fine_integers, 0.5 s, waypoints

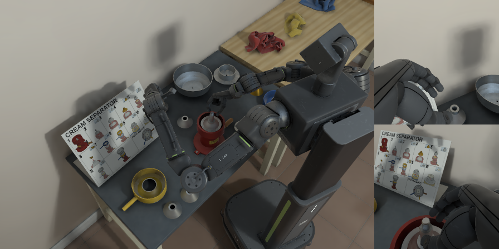R 336 244 1009, -30 53 -79, 87 50 1, 28, tips 13 19 104, 20 59 105, 5 60 105, -9 34 55, -18 32 50. L 442 441 1117, 28 -53 -80, -95 -25 -17, 30, tips 12 -18 105, 20 -60 105, 5 -60 105, -8 -34 56, -18 -33 50. Base. Camera -425 751 2117, 54 -27 -80, -45 -90 0
33552,24446,100904,-12709,-22023,-4400,2839,1281,1856,10439,2011,5940,10530,528,5969,10520,-865,3406,5509,-1810,3248,4988,44200,44103,111702,21403,-17482,8576,2975,1243,-1801,10451,1975,-6046,10506,519,-6026,10527,-831,-3387,5576,-1825,-3262,4979,0,0,0

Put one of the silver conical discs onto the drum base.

36696,17296,104904,-12699,-22029,-4376,2820,1297,1832,10441,2008,5990,10528,532,5981,10521,-871,3406,5504,-1789,3255,5015,44144,44045,111746,21408,-17488,8575,3000,1229,-1788,10482,1974,-6101,10556,518,-6120,10536,-839,-3342,5593,-1782,-3259,5019,0,0,0
